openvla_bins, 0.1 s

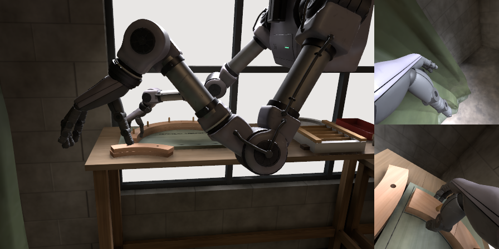R -264 50 1419, -1 96 29, -99 -4 10, 59, tips 15 9 124, 24 83 126, 5 84 125, -14 83 122, -35 82 110. L -179 30 596, -1 96 29, 100 2 -2, 96, tips 15 12 123, 26 -105 124, 5 -106 125, -16 -106 122, -40 -102 103. Base. Camera 493, 1 -96 -29

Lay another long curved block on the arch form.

128 125 127 128 128 128 158 128 129 128 128 128 128 128 128 128 128 128 128 128 128 128 128 128 128 128 128 128 255 128 128 128 128 128 128 128 128 128 128 128 128 128 128 128 128 128 128
